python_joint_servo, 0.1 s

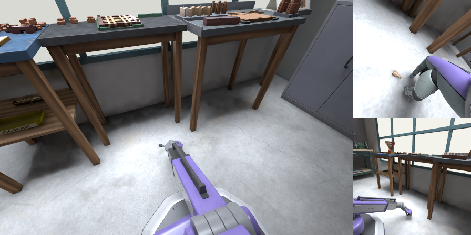R joints 6 60 111 -40 -37 67, 648 -126 21, 0 0 -100, 70 -71 0, 9, tips 15 28 122, 15 67 123, 6 36 87, -8 31 78, -19 32 71. Torso joints 17. Base. Camera 31 137 1002, 67 -30 -68, -41 -91 0
arm.servo_j([0.113, 1.049, 0.111, -0.690, -0.639, 1.162])
arm.gripper.move(0.009)
arm.move_thumb(0.015, 0.028, 0.122)
arm.move_index(0.015, 0.067, 0.123)
arm.move_middle(0.006, 0.036, 0.087)
arm.move_ring(-0.008, 0.031, 0.078)
arm.move_little(-0.019, 0.032, 0.071)
torso.move(0.017)
base.move(0.000, 0.000, 0.000)

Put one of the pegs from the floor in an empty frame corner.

arm.servo_j([0.112, 1.043, 0.114, -0.695, -0.635, 1.170])
arm.move_index(0.014, 0.067, 0.123)
arm.move_middle(0.007, 0.037, 0.087)
